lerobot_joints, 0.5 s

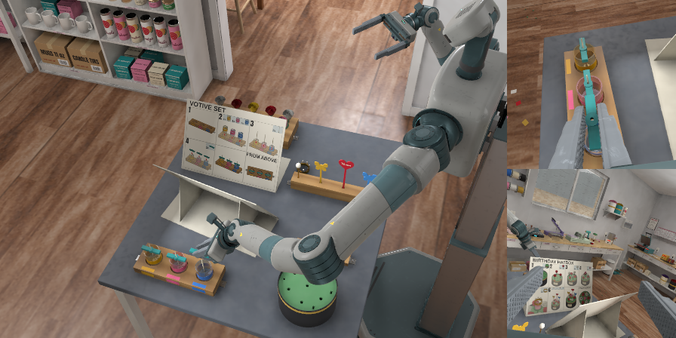R joints 2 36 32 142 -77 68 -30, 440 -243 513, 53 84 -9, 84 -51 18, 128. L joints 69 77 -102 96 36 -29 -115, 636 603 172, 66 10 -74, 16 -99 1, 17. Torso joints 919. Base. Camera -85 1278 1634, 38 -55 -75, -86 -51 -6
{"right_j1.pos": 2.0, "right_j2.pos": 36.3, "right_j3.pos": 31.7, "right_j4.pos": 141.8, "right_j5.pos": -77.1, "right_j6.pos": 68.5, "right_j7.pos": -30.2, "right_grip.pos": 100, "left_j1.pos": 69.5, "left_j2.pos": 77.4, "left_j3.pos": -101.7, "left_j4.pos": 96.0, "left_j5.pos": 36.3, "left_j6.pos": -28.7, "left_j7.pos": -114.7, "left_grip.pos": 13, "t1.pos": 918.6, "forward.pos": 0.0, "left.pos": 0.0, "turn_left.pos": 0.0}

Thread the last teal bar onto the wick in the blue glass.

{"right_j1.pos": 2.0, "right_j2.pos": 36.3, "right_j3.pos": 31.7, "right_j4.pos": 141.8, "right_j5.pos": -77.1, "right_j6.pos": 68.5, "right_j7.pos": -30.3, "right_grip.pos": 100, "left_j1.pos": 66.6, "left_j2.pos": 76.0, "left_j3.pos": -100.9, "left_j4.pos": 94.3, "left_j5.pos": 32.2, "left_j6.pos": -28.2, "left_j7.pos": -110.0, "left_grip.pos": 0, "t1.pos": 918.7, "forward.pos": -0.1, "left.pos": 0.1, "turn_left.pos": 0.0}
